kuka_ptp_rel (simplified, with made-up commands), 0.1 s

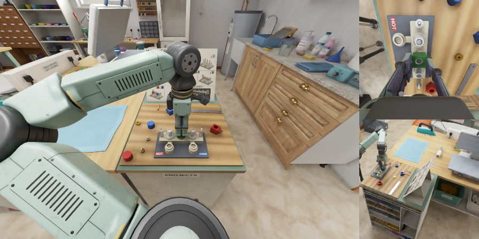R joints -69 113 62 124 55 98 27, 557 -8 97, 0 0 -100, 100 0 0, 33. Torso joints 559. Base. Head 0 43. Camera 239 0 434, 73 0 -68, 0 -100 0

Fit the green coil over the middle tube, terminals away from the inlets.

PTP_REL {A1 -0.03, A2 -0.09, A3 0.15, A4 0.13, A5 0.13, A6 -0.08, A7 0.01}
GRIP(43.6)
